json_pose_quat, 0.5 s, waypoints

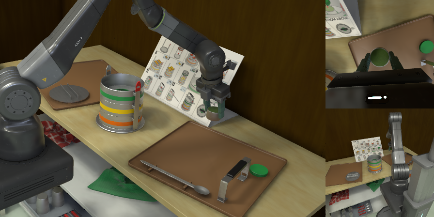R 651 -249 895, 31 -1 -95, -2 -100 0, 51. Base. Camera -431 -1011 1552, 65 60 -46, 71 -69 10
{"arm": {"position": [0.651, -0.249, 0.895], "rotation": [0.003, 0.988, -0.011, 0.156], "gripper": 0.051}, "base": [0.000, 0.000, 0.000]}

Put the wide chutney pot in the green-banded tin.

{"arm": {"position": [0.579, -0.077, 0.955], "rotation": [0.002, 0.988, -0.011, 0.154], "gripper": 0.038}}
